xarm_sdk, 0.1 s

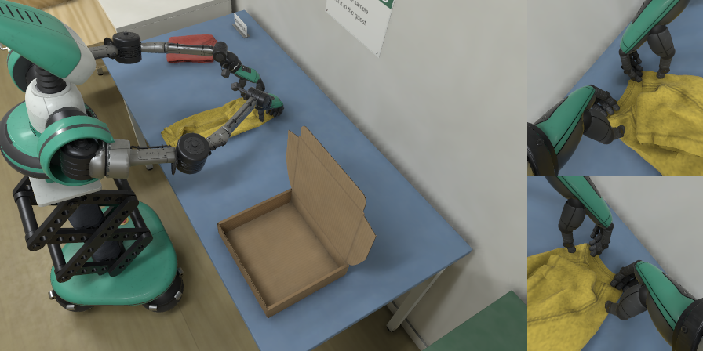R 713 -70 17, -2 9 -100, 89 46 2, 31, tips 15 24 124, 21 70 125, 4 70 125, -13 70 121, -27 72 109. L 716 48 18, -2 -10 -99, -89 46 -3, 31, tips 14 -24 125, 21 -70 125, 4 -70 125, -13 -70 122, -27 -72 110. Base. Camera 103 -1083 1194, 31 52 -80, 87 -50 1
right.set_servo_cartesian([713.4, -70.0, 17.4, 178.9, -5.2, 117.4])
right.set_gripper_position(274)
right.move_thumb(14.5, 24.1, 124.3)
right.move_index(20.8, 69.8, 125.4)
right.move_middle(3.9, 70.2, 125.4)
right.move_ring(-12.6, 70.3, 121.5)
right.move_little(-27.2, 72.0, 109.5)
left.set_servo_cartesian([715.8, 48.3, 17.9, -178.4, -5.8, -117.7])
left.set_gripper_position(274)
left.move_thumb(14.5, -23.9, 124.6)
left.move_index(20.9, -69.7, 125.1)
left.move_middle(3.8, -69.8, 125.0)
left.move_ring(-12.7, -70.3, 122.0)
left.move_little(-27.3, -72.0, 109.5)
base.move(0.0, 0.0, 0.0)

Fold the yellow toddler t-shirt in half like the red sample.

right.set_servo_cartesian([714.2, -69.7, 12.4, 178.9, -5.2, 117.4])
right.set_gripper_position(265)
right.move_thumb(16.0, 25.6, 124.3)
right.move_index(20.7, 68.3, 125.4)
right.move_middle(3.9, 68.2, 125.4)
right.move_ring(-12.6, 68.7, 121.5)
right.move_little(-27.2, 70.6, 109.4)
left.set_servo_cartesian([716.2, 48.3, 12.2, -178.3, -5.9, -117.6])
left.set_gripper_position(266)
left.move_thumb(16.0, -25.9, 124.7)
left.move_index(20.9, -69.2, 125.1)
left.move_middle(3.8, -68.4, 125.0)
left.move_ring(-12.7, -68.3, 122.0)
left.move_little(-27.3, -70.6, 109.5)
